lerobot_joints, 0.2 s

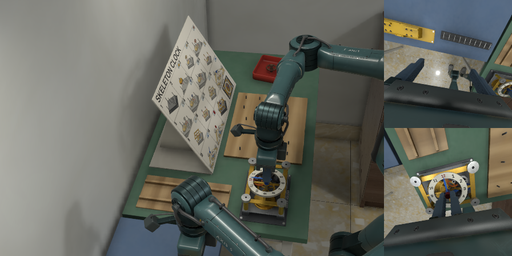R joints 84 21 -85 103 -95 94 -99, 407 -29 92, 0 -1 -100, 1 -100 1, 12. L joints 97 51 -88 85 94 -98 34, 515 307 173, 0 0 -100, 0 -100 0, 110. Torso joints 339. Base. Camera 323 913 1139, 21 -70 -68, -97 -22 -7
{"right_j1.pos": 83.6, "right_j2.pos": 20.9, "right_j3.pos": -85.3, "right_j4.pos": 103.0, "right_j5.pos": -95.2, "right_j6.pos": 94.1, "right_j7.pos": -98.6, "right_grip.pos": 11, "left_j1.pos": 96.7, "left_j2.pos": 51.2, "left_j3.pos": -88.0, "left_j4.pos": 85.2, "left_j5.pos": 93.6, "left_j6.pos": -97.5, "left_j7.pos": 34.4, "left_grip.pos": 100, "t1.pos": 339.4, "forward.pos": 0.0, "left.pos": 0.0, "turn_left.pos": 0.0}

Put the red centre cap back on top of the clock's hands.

{"right_j1.pos": 83.6, "right_j2.pos": 20.9, "right_j3.pos": -85.3, "right_j4.pos": 103.0, "right_j5.pos": -95.2, "right_j6.pos": 94.1, "right_j7.pos": -98.6, "right_grip.pos": 22, "left_j1.pos": 96.7, "left_j2.pos": 51.2, "left_j3.pos": -88.0, "left_j4.pos": 85.2, "left_j5.pos": 93.6, "left_j6.pos": -97.5, "left_j7.pos": 34.4, "left_grip.pos": 100, "t1.pos": 339.5, "forward.pos": -0.2, "left.pos": 0.0, "turn_left.pos": 0.0}
